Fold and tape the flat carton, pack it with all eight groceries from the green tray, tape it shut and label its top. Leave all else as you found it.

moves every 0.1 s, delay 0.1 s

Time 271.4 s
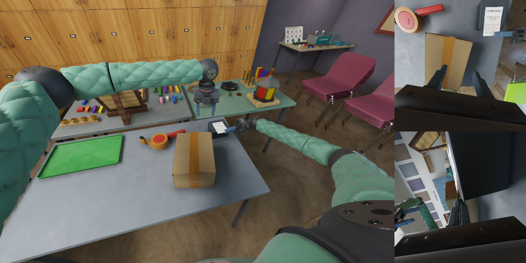C543 R547668428404514476514599503000e644619329 L511612399500600500600500500060e398548341

R499494499 L499508499500499500460
R499489499 L500518499
R499482498 L500522498
R499476497 L500519498
R496471492500501500500 L500511498
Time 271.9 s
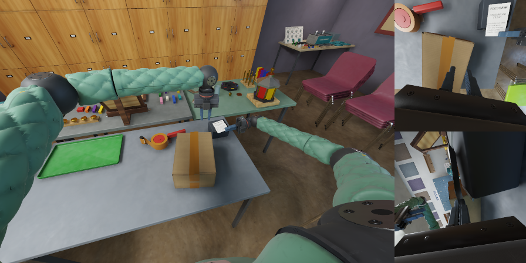C543 R546662428404514476514599503000e646616328 L511621398500600500600500501020e398553341

R491468485500502500500
R486467476500503500500
R481468469500504500500 L500498498500499500500
R477471463500505500500
R474474459500505500500
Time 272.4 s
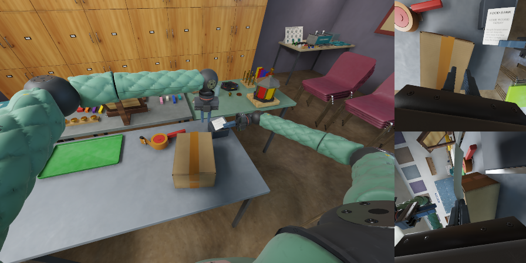C543 R538646415403515482514599502000e658607320 L512622399500600500600500501020e398554342

R474478458500505500500
R473481457500506501500
R473484457500506501500
R473487456500506500500
R475493458500505500500
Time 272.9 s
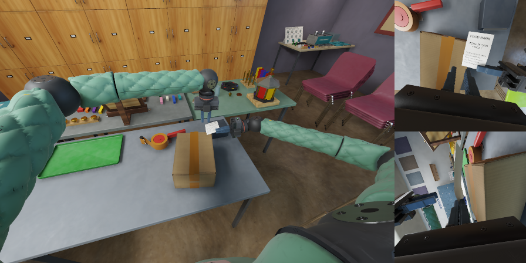C543 R523637393401514493514599501000e667600311 L512622399500600500600500501020e399554342

R477500462500504500500e503501494
R483509472500503500500e499507496
R490516482500502500500e496513497
R495520489e495516498
R498521493e494516499
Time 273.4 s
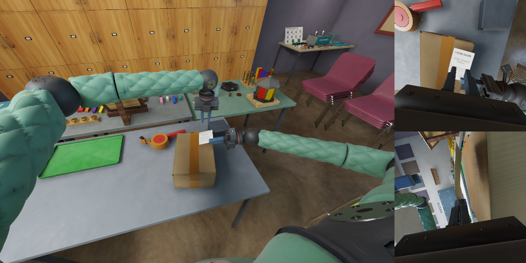C543 R516643380401514498514599500000e668602308 L512622399500600500600500501020e399554342

R500517495 L499498499
R500513495
R499508496
R499504496
hold
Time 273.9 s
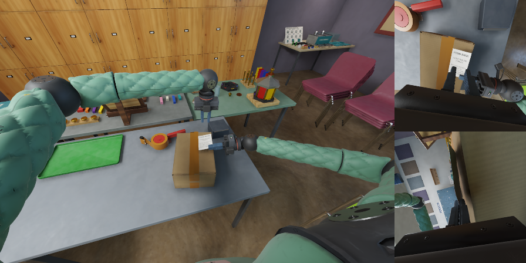C543 R515650378401514498514599500000e667606307 L512622399500600500600500501020e399554342

hold
R500499499
hold
hold
hold
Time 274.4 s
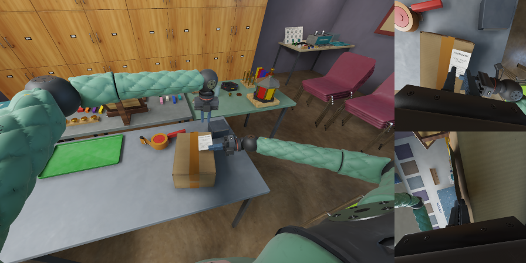C543 R516651378401514498514599500000e667606307 L512622399500600500600500501020e399554342

L500509499
L500521499
L499535498e508521502
L499543499e508526501
L500547499e510530501
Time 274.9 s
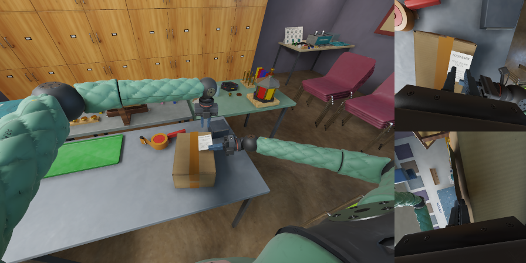C543 R516651378401514498514599500000e667606307 L512636399500600500600500502020e400562342

L499544499e510527501
L499534498
L499523498
L500513498
L499508499
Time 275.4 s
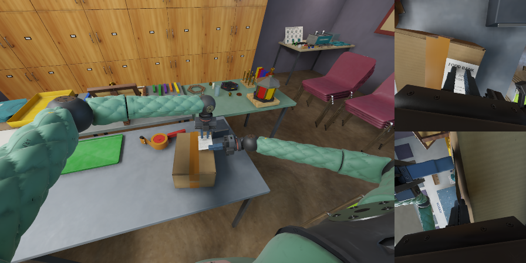C543 R516650378401514498514599500000e667605307 L512653399500600500600500501020e401570342

L499503499
hold
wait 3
L499500499
L499502499
L499503499
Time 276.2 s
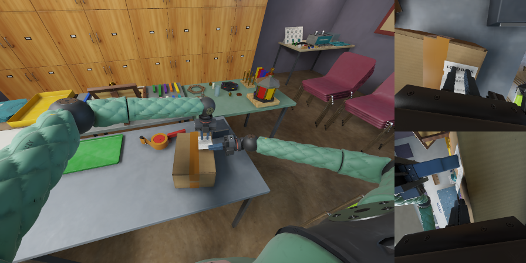C543 R516650378401514498514599500000e667605307 L512655399500600500600500501020e402571342

hold
hold
R499498499500501500516
R499497499
R500496499
